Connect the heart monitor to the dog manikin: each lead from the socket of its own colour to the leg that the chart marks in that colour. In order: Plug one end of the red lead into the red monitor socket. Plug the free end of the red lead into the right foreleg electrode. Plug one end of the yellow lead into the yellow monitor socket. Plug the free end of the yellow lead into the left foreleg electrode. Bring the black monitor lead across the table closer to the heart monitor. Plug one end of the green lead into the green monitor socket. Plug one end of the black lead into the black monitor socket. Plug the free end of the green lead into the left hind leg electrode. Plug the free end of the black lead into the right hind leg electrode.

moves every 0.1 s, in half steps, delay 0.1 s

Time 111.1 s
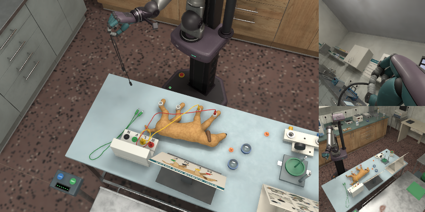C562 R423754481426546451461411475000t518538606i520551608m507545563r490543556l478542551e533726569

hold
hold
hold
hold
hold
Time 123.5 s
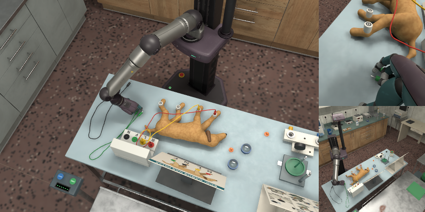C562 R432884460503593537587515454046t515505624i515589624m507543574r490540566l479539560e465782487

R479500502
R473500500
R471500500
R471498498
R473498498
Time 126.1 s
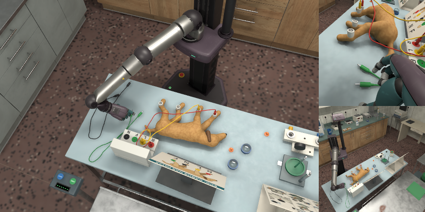C562 R423878448519592535588500453040t516508621i515582618m507543574r490540566l479539560e455806490

R526552504492500506500t501510488i501492494
R524548503492500506500t501510494i501491498
R518542503t501510498i501494499
R512536503t501509499i501495499
R506528502498500501500t500501500i500499500
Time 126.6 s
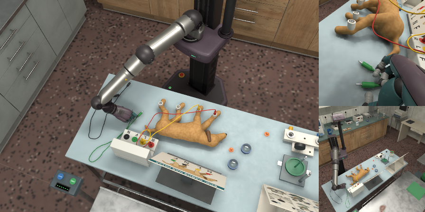C562 R427888448516594531588500453017t517524606i517569607m507543574r490540566l479539560e457803488

R503520503t499497499i500496499m500500498r500500499l500500499
Rt500499500i500497500m500501500r500501500
Rt500503500r500500501
R501502502i500499501r500500501
Rt500510500i500496501l501500501
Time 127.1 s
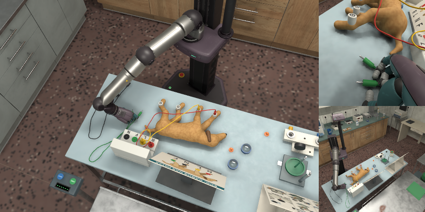C562 R428891448516594530588500453013t517526606i518565607m507544574r490540566l478539559e457804488

hold
Rt500503500i501495500
Ri501495500
Rt500499500
R501500502t500501500i499500500
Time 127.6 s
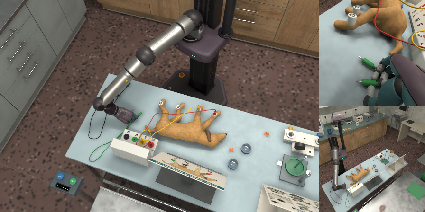C562 R428891448516594530588500453004t518533606i519560608m507544574r490540566l479539560e457804488

Rt500502499i500496498m500499499r500500499l500500499
R501498502t500506497i501493496m500500497r500500497l500500498
R501494502t501509496i502489495l501500497
R501488502t500506498i501494498m500500497r500500497
R501478502t500503499i500497499m500500497r500500497l501500497e497486503
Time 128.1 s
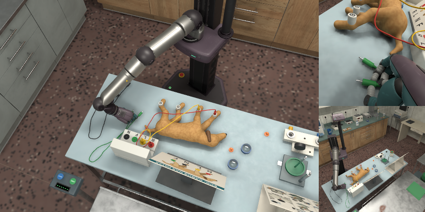C562 R428891448516594530588500453001t518534606i519557606m507544572r490540564l479539557e457803488

R501470502m500500497r500500497e496480505
R501460502m500500497r500500497l500500498
R499456502m500500497r500500497l500500498
R501460502
Rm500500497r500501497l500501498
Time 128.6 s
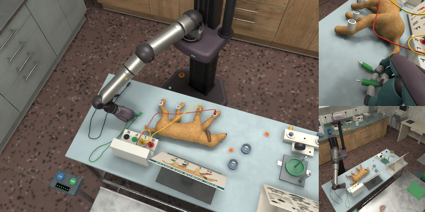C562 R428885448516594530588500453002t518534606i518557607m507544567r491540560l479539554e458798489

hold
hold
Rm500501498r499501499l500501499
hold
R500492500498500499500t500504498i501495498r499502499l500501499
R503468488491496502500t501507496i502493496
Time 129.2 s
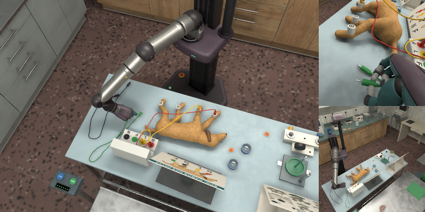C562 R428882448516594530588500453002t518534606i518557607m507545563r490542557l478541552e458796489

R505442474482492503500l500501500
R509430461470488504500t501509496i502491496l500501500
R510436453462486503500
R510452453454484501500
R508462452452484499500
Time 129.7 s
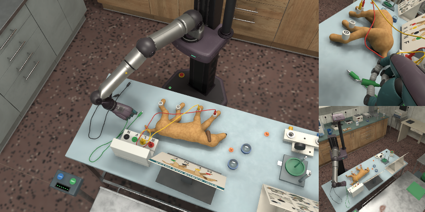C562 R429872440513598513591493460001t518534606i521556607m507545563r490543556l478542551e460787489

R507472454450484500500
R507478456450484500500t501511494i500490494
R506486458449486502500t501509495i500492495r500501499
R504490457449486502500
R504494459449488502500i500492496e480502519
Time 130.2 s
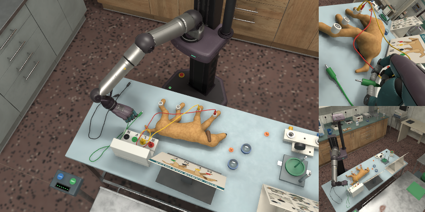C562 R430868430513597480595482474001t518534606i521556607m507545563r490543556l478542551e458784492

R503496461449488502500e478504525
R502496463449490504500e479504523
R502496465448492506500
R504494466448494506500
R505490468448496508500
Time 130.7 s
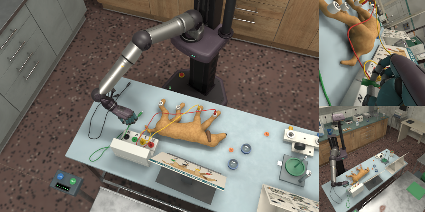C562 R431867420513585449597478488001t518534606i520556608m507545563r490543556l478542551e455784496

R507486471448498508500
R508482471449500510500
R508480473449500512500
R510476474450502514500
R509474476451504517500
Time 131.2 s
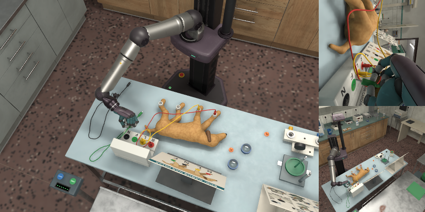C562 R432863413508563422598483496001t518534606i520556608m507545563r490543556l478542551e452782501

R511472476451506517500
R513472477453508519500e485486531
R514472475454508522500
R517480470456508522500
R518492466460508522500
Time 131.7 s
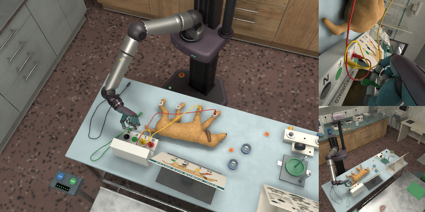C562 R434856407497535406600495495001t518534606i520556608m507545563r490543556l478542551e449779507

R517520470
R512542481488502507500
R507540492
R503526497
hold
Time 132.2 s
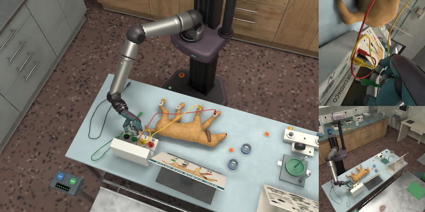C562 R436862403493524403600500493001t518534606i520556608m507545563r490543556l478542551e448785505

hold
hold
R501498502
R501500502499500496500
R502506501498500491500
R502512501498500485500
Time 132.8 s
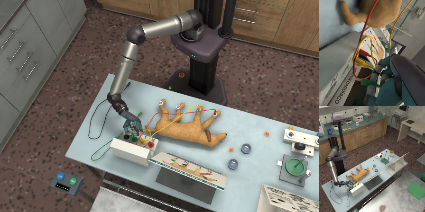C562 R436862403494524403600499493001t518534606i520556608m507545563r490543556l478542551e448786505

R504516499497500482500
R504516499496500484500
R504518501
R502516501
hold
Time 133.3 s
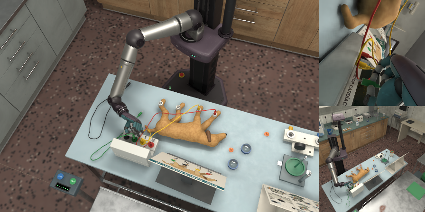C562 R436866402496523403599490493001t518534606i520556608m507545563r490543556l478542551e446792505

hold
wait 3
R501498502501500498500
hold
R501500502
R501504502
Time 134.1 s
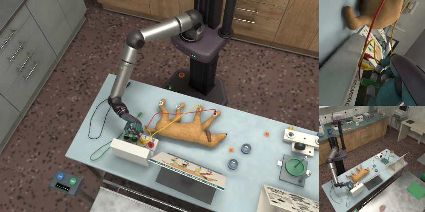C562 R436866402496523403599489493001t518534606i520556608m507545563r490543556l478542551e446792504

R501508502t502508496i501492495
R502510501
R502508501
R502508501
R501508502
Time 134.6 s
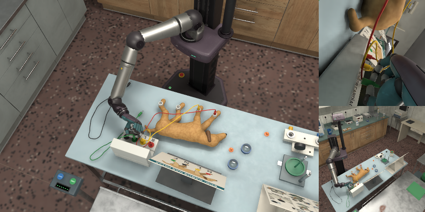C562 R436868402496523403599489493001t519534606i520556607m507545563r490543556l478542551e446794504

hold
Rt501510496i500491495
Rt501509496i500492495
Ri500491495
Rt502512494i502490494
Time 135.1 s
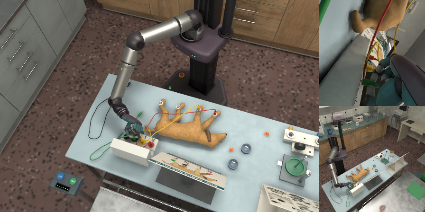C562 R436869402496523403599489493001t518534606i519556607m507545563r490543556l478542551e446795504

Rt502514493i502488493
R502502501t502516491i503486491
R500506500504500499500t502515492
R498512501506500500500t502516491i500485490
R499514502508500500500t504518490i503484489
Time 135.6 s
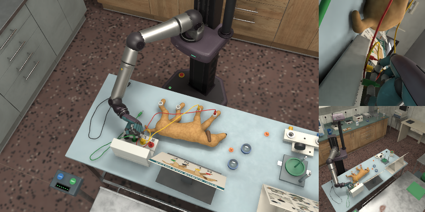C562 R436870402496524403599489493001t517535606i519556607m507545563r490543556l478542551e446795503

R499518502508500500500t504518489i503483488
R501518502
R501522502i504483489
R501524502
R501522502
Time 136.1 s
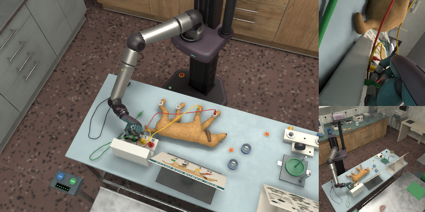C562 R436872402496528404599489493001t517535606i519556607m507545563r490543556l478542551e447796502

hold
hold
hold
hold
R504506501t505513493i503486491
R504498501t505510496i502489494
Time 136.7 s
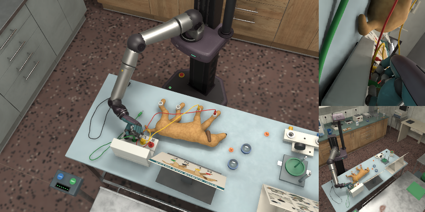C562 R436873402496528404599489493000t516535605i519556607m507545563r490543556l478542551e447797502

R504494501t505508497i502491495
R504494501t505506498i502493496
R502494501t504505498i501494497
Ri500495497
Rt502504499i500496498
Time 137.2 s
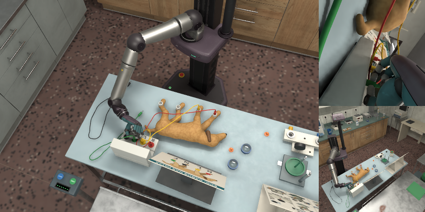C562 R436872402496528404599489493001t518534606i519556607m507545563r490543556l478542551e447795502

Rt501504498
hold
Rt501504498i500497498m500500501r500499501
Rt500502499i500498499
Rt500500501i500499500m500500499r500500499
Rt500498500i500502500m500500499r500501499
Rt500495500i500504500
R502498501
hold
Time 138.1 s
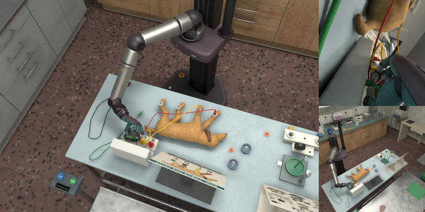C562 R436872402496528404599489493007t518530607i519559608m507545563r490543556l478542551e447795502

Rt500501500i499503500m500499504r500499502l500499501
Rm500498507r500498506l501498505
R501496511m500499509r500499504l500499503e493500510
R502490528r500497504l501499505
R502474544m499500504r500498504l501499504
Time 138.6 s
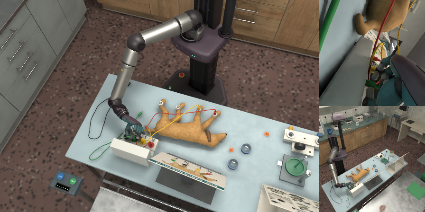C562 R436872402496528404599489493008t518530607i518563608m507543571r490542560l478540555e446794504

R501454554
R502450549l500500502
R501464532m500500501r500500502l500500501
R502482515
Rr500501501
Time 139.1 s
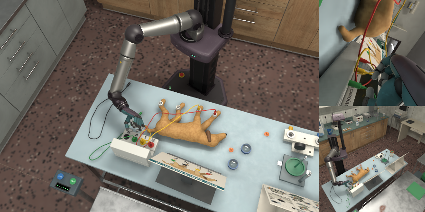C562 R436865411496528404599489493008t518530607i518563608m506543573r490539565l479539559e445785509

Rm500501501
hold
R500496508
R490488535508500500500
R479480565517502499500
R475480586530506498500
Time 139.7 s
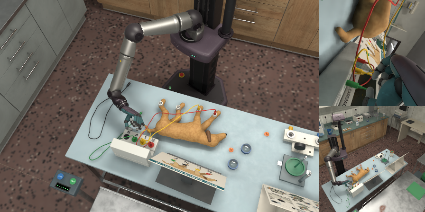C562 R435864413496530405599489493008t518530607i518563608m506544574r490540566l479539559e446782511

R477484593538508497500
R478492589545510497500
R480496584549510498500
R481498578549510496500
R482498574549510496500
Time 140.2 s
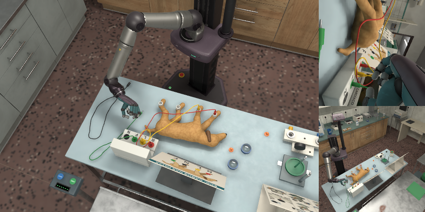C562 R430863431492554417598491484008t518530607i518563608m506544574r490540566l479539559e451767515

R484498570548512493500
R484500568548512493500
R485500564547512491500e526472491
R485502564547512491500e522480490
R484502562547512489500
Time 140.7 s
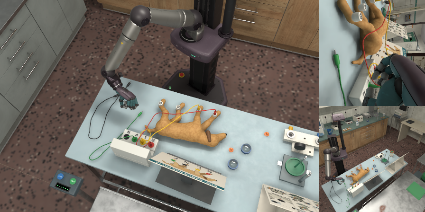C562 R427864446490579439596492474008t518530607i518563608m506544574r490540566l479539559e457760513

R484502560547512489500
R484504560547512489500
R484504560546512486500t499496500i499504500
R484506560546512486500
R484508560546512484500t499497500
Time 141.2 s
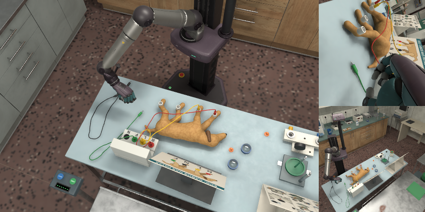C562 R424866459493594468593495464011t518528606i517565608m506544574r490540566l479539559e460760509

R484510562546512484500i500501500
R481512563544512484500
R481514563545512482500
R481518565543514481500
R480522567543514481500
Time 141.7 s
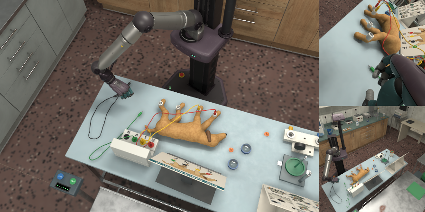C562 R421868472503600499589497455014t517527607i517567608m506544574r490540566l479539559e458766505

R481526572543514481500
R482534576542514479500
R486544577540512478500e460572503
R491554572532510482500
R499556560525508486500
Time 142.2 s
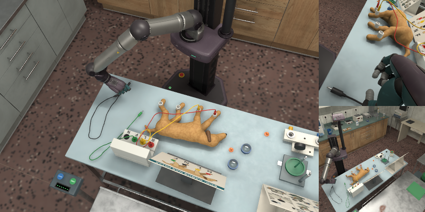C562 R418875487518595526584499446014t517527607i517567608m506544574r490540566l479539559e451778504

R501542540
R504524522
hold
hold
hold
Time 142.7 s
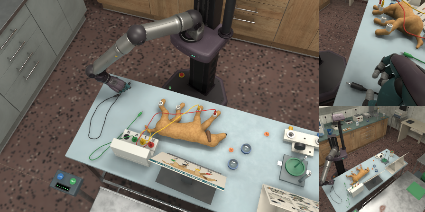C562 R418881494524591533582499443014t517527607i517567608m506544575r490540566l479539559e449783505

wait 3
R502498499
hold
hold
R510518515500498500500
R519536528500496500500
R523546536502494501500
R520544531
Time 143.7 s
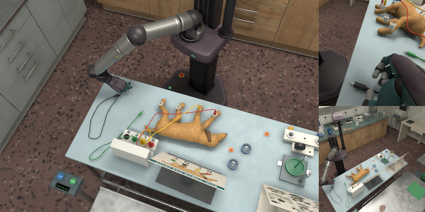C562 R420886497523591534583499445014t517527607i517567608m506544574r490540566l479539559e449784504

R514536523
R510530515
R506520508
hold
hold
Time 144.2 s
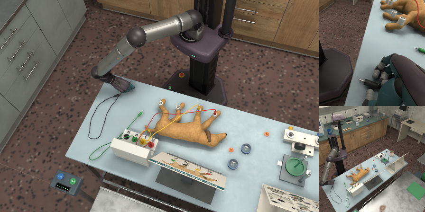C562 R421891500522591534584500446014t517527606i517567608m506544574r490540566l479539559e448786504

Rt500505500i500495500
hold
hold
R502500501i501495500
hold
R501498502t500502500i501496500
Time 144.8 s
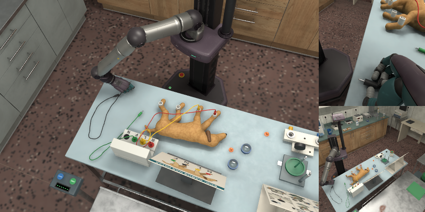C562 R421891500522591534584500446006t518532606i518561608m506544574r490540566l479539559e448786504

R502496501t500503500i500495500
R502490501
R502484501t500499500i499500500
R502474501t501503498i501497497m500500499r500500499l500500499
R501466502t501507496i502493495m500500497r500500497l500500497
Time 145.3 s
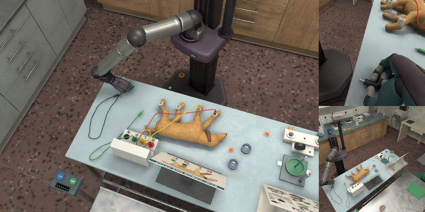C562 R422890500522591534584500446003t518532606i518558608m506544574r490540566l479539559e449785504

R502460501t501509495i502491495l501500497
R500458500i501492496m500500497r500500497
R502468501t501509496i501491496m500500497r500500497l501501498
Rm500500497l501501498
R501492502m500500497r500500497l500500498
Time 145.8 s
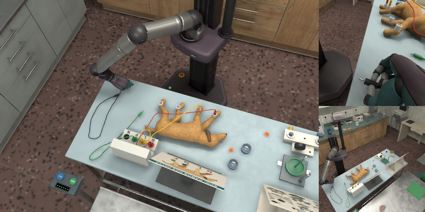C562 R422883500522591534584500446001t518535605i519556607m506544570r490540561l479540555e451780504

Rm500500497l500500498
Rm500500497r500501497l500500498
hold
R502486492495498503500t501514492i503487492m500500497l500501499e500486506
R504464478488496505500t502517490i504484490r499501499l500501499
